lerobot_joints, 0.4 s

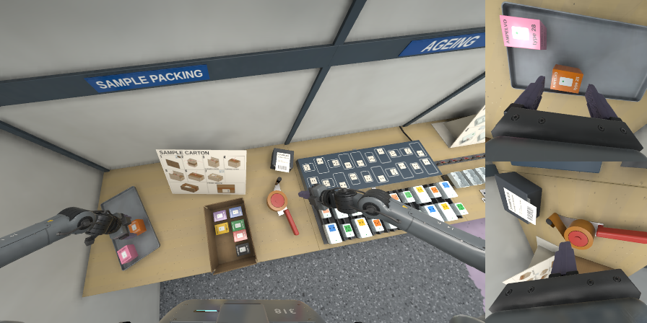R joints 37 75 -79 116 -28 -13 -6, 372 -276 983, 30 41 -86, -82 -34 -45, 0. L joints 67 82 -125 98 -36 -14 44, 230 541 895, -4 8 -100, 85 52 0, 79. Torso joints 624. Base. Head 0 67. Camera 218 0 1732, 39 0 -92, 0 -100 0
{"right_j1.pos": 36.8, "right_j2.pos": 75.3, "right_j3.pos": -78.8, "right_j4.pos": 115.7, "right_j5.pos": -27.8, "right_j6.pos": -12.6, "right_j7.pos": -5.9, "right_grip.pos": 0, "left_j1.pos": 67.0, "left_j2.pos": 81.8, "left_j3.pos": -125.3, "left_j4.pos": 97.9, "left_j5.pos": -35.8, "left_j6.pos": -13.7, "left_j7.pos": 43.9, "left_grip.pos": 84, "t1.pos": 623.6, "forward.pos": 0.0, "left.pos": 0.0, "turn_left.pos": 0.0, "pan.pos": 0.1, "tilt.pos": 67.0}

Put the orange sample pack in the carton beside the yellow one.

{"right_j1.pos": 36.8, "right_j2.pos": 75.4, "right_j3.pos": -78.7, "right_j4.pos": 115.8, "right_j5.pos": -27.8, "right_j6.pos": -12.7, "right_j7.pos": -5.8, "right_grip.pos": 0, "left_j1.pos": 58.4, "left_j2.pos": 76.1, "left_j3.pos": -122.2, "left_j4.pos": 91.3, "left_j5.pos": -30.5, "left_j6.pos": -12.1, "left_j7.pos": 44.6, "left_grip.pos": 84, "t1.pos": 623.1, "forward.pos": -0.1, "left.pos": 0.0, "turn_left.pos": 0.0, "pan.pos": 0.0, "tilt.pos": 67.0}
